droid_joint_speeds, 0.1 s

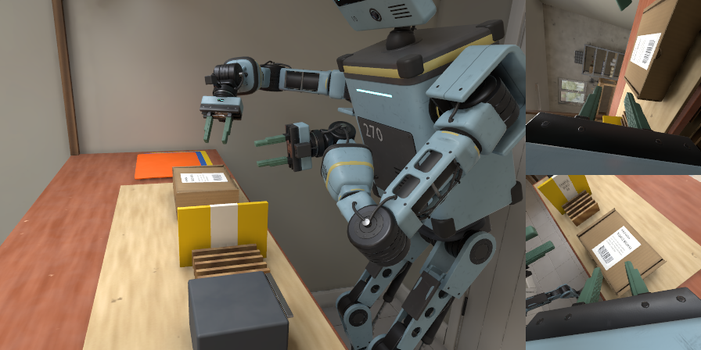R joints 114 53 -88 108 -80 53 -12, 533 -141 167, 27 59 -76, 90 -43 0, 40. L joints 64 11 -77 130 -38 -105 -28, 445 11 158, 99 -1 -14, -14 0 -99, 40. Torso joints 444. Base. Camera 680 895 385, -25 -92 -29, -97 26 3

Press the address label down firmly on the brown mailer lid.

done
